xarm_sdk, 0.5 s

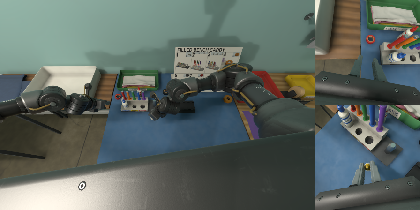R 438 -24 83, 35 36 -87, 72 -69 0, 16. L 533 251 106, 53 -21 -82, -35 -94 1, 28. Camera 117 -10 702, 51 -7 -86, -14 -99 0
right.set_servo_cartesian([437.5, -23.6, 83.0, 179.9, -30.1, 46.1])
right.set_gripper_position(124)
left.set_servo_cartesian([532.8, 250.6, 105.9, 179.5, -35.0, -20.4])
left.set_gripper_position(214)

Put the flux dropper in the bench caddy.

right.set_servo_cartesian([457.0, 1.2, 122.6, 180.0, -30.0, 46.1])
right.set_gripper_position(88)
left.set_servo_cartesian([532.8, 250.7, 105.9, 179.5, -35.0, -20.4])
